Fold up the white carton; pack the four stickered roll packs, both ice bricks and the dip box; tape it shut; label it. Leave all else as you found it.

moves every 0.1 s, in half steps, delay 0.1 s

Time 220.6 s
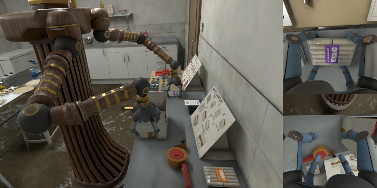C526 R493646448504597525581482556104t500438679i562500679m500562679r438500679e398581381 L561692640500600500582500557146t500586680i580508679m494420679r419493679e487565688

L498488502i455485493m512545493r547514493
L498470500i455484493m513545493r547515492
L498448498i455483493r547517492e501466508
L495416491i455482493m514545493r546518492e498448514
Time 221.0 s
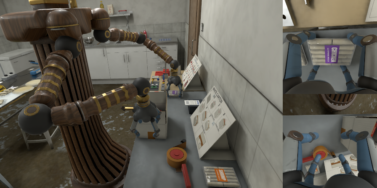C526 R493646448504597525581482556104t500438679i562500679m500562679r438500679e398581381 L561690640500600500583500556147t500586680i580508679m494420679r420494679e487564688

L489396478i455481492m515545492r546519491e496436516
L476400450i455480492r546521492e505440505
L464416423i454479492m516544493r546522492e515452494
L459424410500498502500i454478491m517544492r546523491e522456487
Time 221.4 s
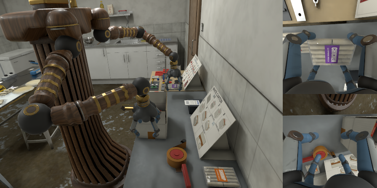C526 R493646448504597525581482556104t500438679i562500679m500562679r438500679e398581381 L558670634500600500582500557147t500587680i580508679m494420679r419494679e486550692

L458424408e524458483
L458424406i454476491m519544492r546525491e529458478
L458426406i454475491r546526491e532464472
L458424406m520544492r545527490e532468470
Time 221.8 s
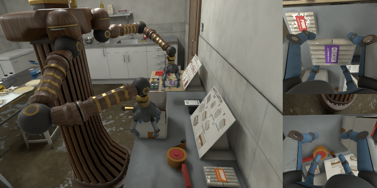C526 R493646448504597525581482556104t500438679i562500679m500562679r438500679e398581381 L550653614500600501582499557147t500587680i580507679m494420679r419495679e490540689

L458426408t499471499i454474490m521544492r545528490e535466466
L454436403498500502500t499471499i454473490r545530490e540472457
L455444399t499471499i454472490m522544492e545478449
L453460399e550492440
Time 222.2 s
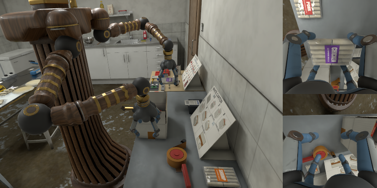C526 R493646448504597525581482556104t500438679i562500679m500562679r438500679e398581381 L540638593500600500582499558147t500587680i580507679m494420679r419495679e498532681

L455472399500500500500t499471499i454470490m524544492e553498436
L455488399e554508428
L452496401t499471499i454469489m525545491e555510418
L453498399498498502500e551518418
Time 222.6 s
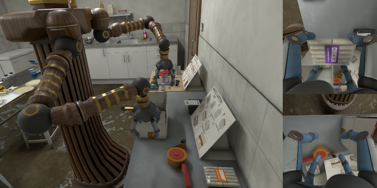C526 R493646448504597525581482556104t500438679i562500679m500562679r438500679e398581380 L531632570500600501581499558147t500587680i580507679m494420679r419495679e509531667

L453500399t499471499m526545491e548518413
L452502401t499471499m527545491e544518407
L454498401t499471499r544530491e539516400
Re504498499 L452500401t499471499m528545491e536518398
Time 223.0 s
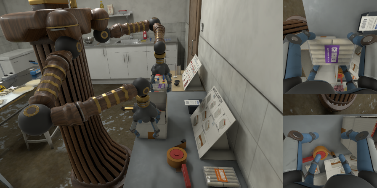C526 R493646447504597525581482556104t500438679i562500679m500562679r438500679e398581381 L521632547500600500581500559147t500587680i580507679m494420679r419495679e520534647

L452500401t498471499m528545490e530522395
L454498401t498471499m529545490e524516392
L452504403t498471499e518520393
L452498401t498471499m530545490e512516391
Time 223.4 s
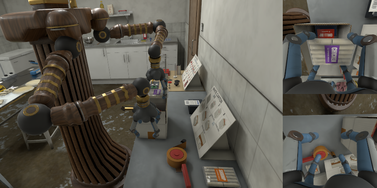C526 R493647447504597525581482556104t500438679i562500679m500562679r438500679e398580380 L511633524500600501581500559147t500587680i580507679m494420679r419495679e527537623

L456498407t498471499e506514396
L473498446t498471499
L490500487498498500500t498471499
Lt498471499
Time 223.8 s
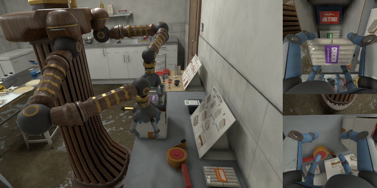C526 R493647447504597526581482556104t500438679i562500679m500562679r438500679e398580380 L502633505500600501581500559147t500587680i580507679m494420679r419495679e529540603

Lt498471499
Lt498471499
Lt498471499
L498496502t498471499
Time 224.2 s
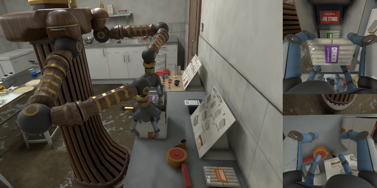C526 R493646448504597525581482556104t500438679i562500679m500562679r438500679e399580380 L502634506500600500580500560147t500587680i580507679m494420679r419495679e529540604

Lt498471499
Lt498471499
L499498504t498471499
Lt498471499r545530490
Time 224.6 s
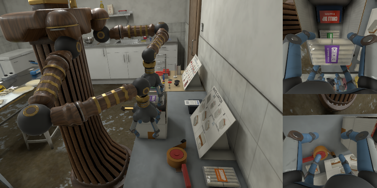C526 R493646447504597526581482556104t500438679i562500679m500562679r438500679e398580380 L502633505500600500580500560147t500587680i580507679m494420679r419495679e529540604

Lt498471499
L496514503t498471499
L492542503500502500500t498471499
L490568501t498471499e498538484
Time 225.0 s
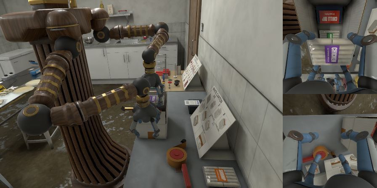C526 R493646447504597525581482556104t500438679i562500679m500562679r438500679e398580380 L502635506500600500580500560147t500587680i580507679m494420679r419495679e529541604

L494584501t498471499
L498592502t498471499
L497594504t498471499e493558489
L497592504t498471499e492554487
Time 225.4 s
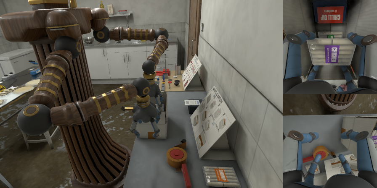C526 R493646447504597525581482556104t500438679i562500679m500562679r438500679e398580380 L501653505499600501581500559147t500587680i580507679m494420679r419495679e529552601

L497592504t498471499e490556487
L498586502498500498500t498471499e489552489
L500574502t498471499
L499558504t498471499r546530490
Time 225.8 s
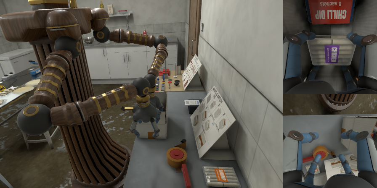C526 R493646447504597525581482556104t500438679i562500679m500562679r438500679e398580380 L501675505499600500581500559147t500587680i580507679m494420679r419495679e526564598

L498542502t498471499
L498526502t498486501i473486498m513527498r527512498
L497510504t500501500i500500501m500500501r500500501
L497502504i501500500m500499500r499500500
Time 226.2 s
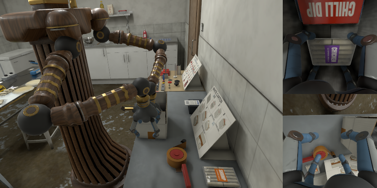C526 R493646447504597525581482556104t500438679i562500679m500562679r438500679e398580380 L501685505500600500581500559147t500587680i580507679m494420679r419495679e525571597

Lt500501500i501499500m501498500r499501500
Lt500502500i502498500m501498500r499502500
Lt500502500i503498500m501498500r498502500
Lt500506499i510495500m504491500r492504500
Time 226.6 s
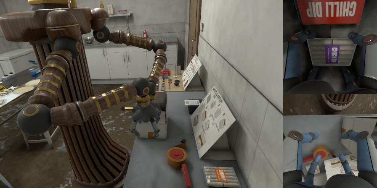C526 R493647447504597525581482556104t500438679i562500679m500562679r438500679e399580380 L501686505500600500581500559153t500589680i582509679m493417679r416493679e525571597

Lt500510499i516494500m506486500r485505500
Lt500508499i512494500m505489500r488505500
Lt500502500i505496500r495503500
L500498502t500498500
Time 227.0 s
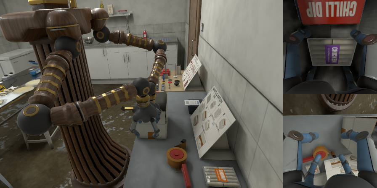C526 R493646447504597525581482556104t500438679i562500679m500562679r438500679e398580380 L501686506500600500581500559174t500599679i597502679m499405679r403499679e525571597

hold
hold
Lm501500499
L498492502
L498482502
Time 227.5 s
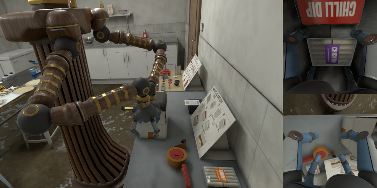C526 R493646447504597525581482556104t500438679i562500679m500562679r438500679e398580380 L501685506500600500581500559173t500597679i597500679m500404679r403500679e525571597

L500462502e506476499
L500440502e510462503
L498416502e511452506
L498392502e513440510
